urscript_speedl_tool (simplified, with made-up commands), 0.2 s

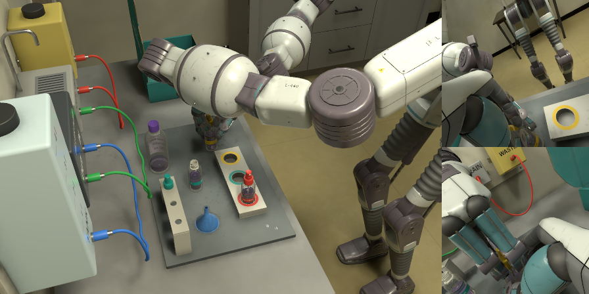R -42 836 979, -27 50 -82, -95 -1 31, 25, tips 24 36 153, 29 82 154, 6 80 155. L -42 796 972, -1 100 0, -84 0 -54, 9, tips 29 -43 152, 29 -70 153, 5 -74 155. Base. Camera 901, -1 67 74, 100 2 0

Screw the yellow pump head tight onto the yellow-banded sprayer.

right: speedl(in_tool([0.000, 0.000, 0.000, 0.00, 0.00, 0.00]), a=5)
right: rq_move(234)
right: set_thumb([0.000, 0.000, 0.000])
right: set_index([0.000, 0.000, 0.000])
right: set_middle([0.000, 0.000, 0.000])
left: speedl(in_tool([0.003, 0.002, 0.001, -0.01, 0.00, -0.10]), a=5)
left: rq_move(232)
left: set_thumb([0.001, 0.005, 0.004])
left: set_index([0.000, 0.000, 0.000])
left: set_middle([0.000, -0.011, 0.000])
set_base([0.000, 0.000, 0.00])
